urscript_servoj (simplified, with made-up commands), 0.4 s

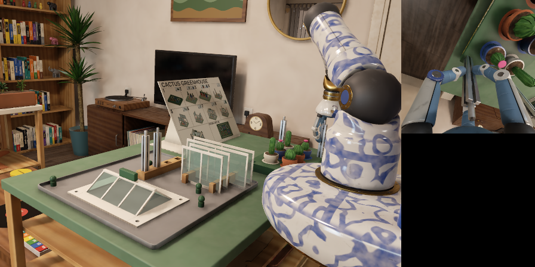R joints 47 57 -38 76 40 59 -92, 279 -528 100, 5 -1 -100, 100 1 5, 15, tips 0 -13 145, 14 9 145, -14 8 146. Torso joints 589. Base. Camera -59 727 410, 56 -79 -25, -80 -59 6
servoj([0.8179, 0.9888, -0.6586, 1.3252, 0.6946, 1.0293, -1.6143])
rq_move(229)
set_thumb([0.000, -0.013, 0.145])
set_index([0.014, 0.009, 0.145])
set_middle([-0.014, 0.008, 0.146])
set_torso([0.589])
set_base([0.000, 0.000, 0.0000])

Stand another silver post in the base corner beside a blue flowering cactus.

servoj([0.8239, 1.0082, -0.6453, 1.3279, 0.7028, 1.0058, -1.6199])
rq_move(255)
set_thumb([0.000, -0.007, 0.142])
set_index([-0.001, 0.003, 0.137])
set_middle([0.002, 0.003, 0.138])
